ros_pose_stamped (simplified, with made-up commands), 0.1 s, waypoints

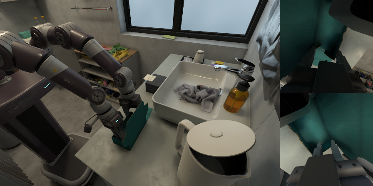R 614 -38 53, 41 -14 -90, 84 -33 43, 32. L 619 98 48, 15 -6 -99, -98 11 -15, 70. Base. Camera 816 -295 559, -28 71 -64, 95 31 -7
right_pose: {position: {x: 0.6144, y: -0.0382, z: 0.0533}, orientation: {x: 0.804, y: 0.552, z: 0.131, w: 0.178}}
right_gripper: {position: 0.0316}
left_pose: {position: {x: 0.6186, y: 0.0981, z: 0.0481}, orientation: {x: -0.664, y: 0.743, z: -0.071, w: 0.034}}
left_gripper: {position: 0.0701}
base: {forward: 0.0000, left: 0.0000, turn_left: 0.000}

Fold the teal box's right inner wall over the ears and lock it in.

right_pose: {position: {x: 0.6119, y: -0.0410, z: 0.0514}, orientation: {x: 0.807, y: 0.550, z: 0.127, w: 0.173}}
right_gripper: {position: 0.0308}
left_pose: {position: {x: 0.6144, y: 0.0972, z: 0.0411}, orientation: {x: -0.664, y: 0.745, z: -0.065, w: 0.026}}
left_gripper: {position: 0.0691}
base: {forward: 0.0000, left: -0.0001, turn_left: 0.000}
